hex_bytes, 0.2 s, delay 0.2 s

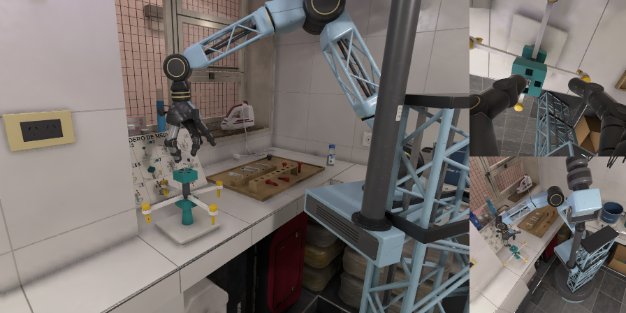R -166 242 898, 4 100 1, 51 -3 86, 57, tips 0 -41 176, 30 122 159, 0 39 178, -30 122 159. Base. Camera 503, 0 27 96, 100 -1 0

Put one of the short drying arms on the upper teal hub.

7A69D38488228104D1D538008177FA8008008008007D8800800800800800800800
